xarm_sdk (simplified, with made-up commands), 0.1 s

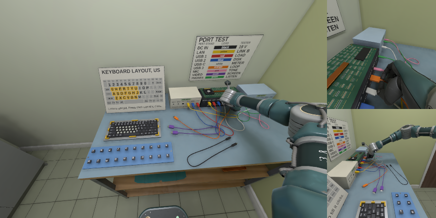R 664 -510 36, 50 -5 -87, -11 -99 -1, 0, tips 17 38 105, 18 58 108, 6 43 74, -10 40 66, -21 39 60. Base. Head -4 45. Camera 130 -11 572, 71 -5 -71, -7 -100 0
arm.set_servo_cartesian([664.1, -509.9, 36.4, -179.6, -30.1, -6.7])
arm.set_gripper_position(0)
arm.move_thumb(16.7, 37.9, 105.2)
arm.move_index(18.3, 57.6, 108.1)
arm.move_middle(6.5, 43.3, 74.4)
arm.move_ring(-10.0, 40.1, 65.8)
arm.move_little(-21.3, 39.1, 59.6)
base.move(0.0, 0.0, 0.0)
head.move(-4.0, 45.0)

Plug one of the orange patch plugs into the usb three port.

arm.set_servo_cartesian([673.8, -505.7, 38.1, -178.2, -30.6, -7.2])
arm.move_thumb(18.8, 42.9, 103.2)
arm.move_index(20.3, 49.6, 104.1)
arm.move_middle(6.5, 43.3, 71.4)
arm.move_ring(-10.0, 40.1, 62.8)
arm.move_little(-20.3, 39.1, 56.6)
base.move(-0.1, 0.0, 0.0)
